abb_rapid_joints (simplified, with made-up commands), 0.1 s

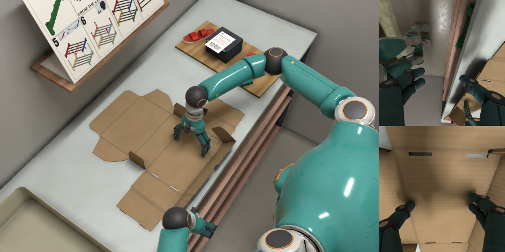R joints 100 46 -75 90 -89 76 63, 524 -43 20, -3 18 -98, -100 -4 2, 105, tips 0 -61 146, 12 60 147, -12 61 146. L joints 80 100 -66 140 -75 54 57, 328 204 67, -3 -41 -91, 100 2 -5, 67, tips 0 43 145, 12 -41 147, -12 -40 147. Torso joints 408. Base. Camera 121 565 1195, 32 -47 -82, -83 -56 0
T_ROB_R: MoveAbsJ [100.0,45.8,-74.6,89.9,-88.8,76.0,62.8], v10, fine, tool0;
T_ROB_R: g_MoveTo 104.5;
T_ROB_R: Set_thumb [0.0,-61.4,145.6];
T_ROB_R: Set_index [11.5,59.7,147.0];
T_ROB_R: Set_middle [-11.5,60.7,146.5];
T_ROB_L: MoveAbsJ [80.4,99.8,-65.6,139.9,-74.8,54.1,56.6], v10, fine, tool0;
T_ROB_L: g_MoveTo 66.5;
T_ROB_L: Set_thumb [0.0,43.1,145.2];
T_ROB_L: Set_index [11.5,-40.7,146.6];
T_ROB_L: Set_middle [-11.5,-40.4,146.5];
Set_torso [408.0];
Set_base [0.0,0.0,0.0];

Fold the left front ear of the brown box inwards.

T_ROB_R: MoveAbsJ [99.1,46.2,-75.2,91.7,-90.8,74.2,64.6], v80, fine, tool0;
T_ROB_R: g_MoveTo 108.0;
T_ROB_R: Set_thumb [0.0,-62.0,145.6];
T_ROB_R: Set_index [11.5,65.6,146.0];
T_ROB_R: Set_middle [-11.5,61.0,146.4];
T_ROB_L: MoveAbsJ [80.5,99.9,-65.5,139.7,-74.6,54.3,56.4], v10, fine, tool0;
T_ROB_L: g_MoveTo 66.6;
T_ROB_L: Set_thumb [0.0,43.2,145.3];
T_ROB_L: Set_middle [-11.5,-40.6,146.3];
Set_base [0.0,-0.2,0.0];
